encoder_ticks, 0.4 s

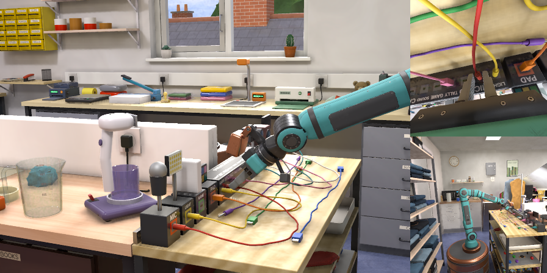R joints -33 -11 123 -21 25 28, 591 301 49, 66 25 -71, -35 94 0, 19. Base. Camera -344 1385 471, 68 -70 -19, -72 -69 -3
1675,1919,3451,1805,2332,2371,19,0,0,2048

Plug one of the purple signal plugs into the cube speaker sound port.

1675,1897,3437,1801,2375,2384,19,0,0,2048
